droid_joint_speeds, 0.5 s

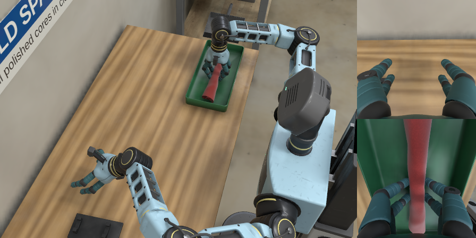R joints 120 93 -110 113 -87 100 20, 379 -431 23, 0 0 -100, -100 -2 0, 24, tips 19 -19 131, 19 21 132, -19 21 132, -19 -19 131. L joints 126 41 -125 106 -118 53 -11, 628 170 99, 77 0 -64, 0 -100 0, 96, tips 19 56 131, 19 -56 131, -19 -56 131, -19 56 131. Torso joints 564. Base. Camera 171 681 1156, 19 -59 -79, -95 -31 0

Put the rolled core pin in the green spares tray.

[0.07, -0.07, 0.12, -0.08, 0.09, 0.17, 0.01, 0.54, 0.000, -0.050, 0.010, 0.000, 0.066, 0.016, 0.000, 0.063, 0.016, 0.000, -0.062, 0.016, 0.00, 0.00, 0.00, 0.00, 0.00, 0.00, 0.00, 0.14, 0.000, 0.000, 0.000, 0.000, 0.000, 0.000, 0.000, 0.000, 0.000, 0.000, 0.000, 0.000, 0.000, 0.000, 0.000, 0.000]
